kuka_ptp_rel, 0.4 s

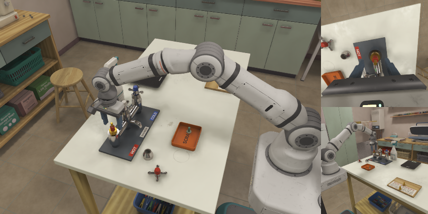R joints -8 53 62 0 66 103, 747 98 143, 0 0 -100, 100 -9 0, 61. Torso joints 580. Base. Camera 279 728 900, 28 -70 -66, -93 -36 -1

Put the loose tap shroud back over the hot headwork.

PTP_REL {A1 1.69, A2 -8.20, A3 16.69, A4 -0.02, A5 -8.56, A6 7.64}
